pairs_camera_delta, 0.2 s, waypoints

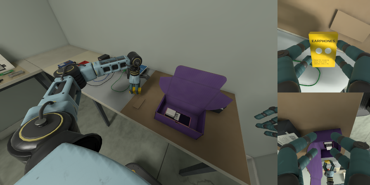R 460 117 336, -35 46 81, -62 53 -57, 26, tips 19 -21 131, 19 21 131, -19 21 131, -19 -21 131. L -24 -21 652, 0 70 72, -16 71 -69, 46, tips 19 31 130, 19 -32 131, -19 -32 131, -19 31 131. Base. Camera 511, 0 -70 -71

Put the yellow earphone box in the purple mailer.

R: position x=+1 y=+0 z=+1 rotation rx=+0.0 ry=+0.1 rz=+0.0 grip=+1 thumb thumb_x=+0 thumb_y=-1 thumb_z=+0 index index_x=+0 index_y=+0 index_z=+0 middle middle_x=+0 middle_y=+0 middle_z=+0 ring ring_x=+0 ring_y=+0 ring_z=+0 | L: position x=+1 y=+0 z=+1 rotation rx=-0.1 ry=+0.0 rz=+0.1 grip=-15 thumb thumb_x=+0 thumb_y=-8 thumb_z=-1 index index_x=+0 index_y=+13 index_z=-3 middle middle_x=+0 middle_y=+12 middle_z=-3 ring ring_x=+0 ring_y=-13 ring_z=-2 | base forward=-20 left=-14 turn_left=+3.2
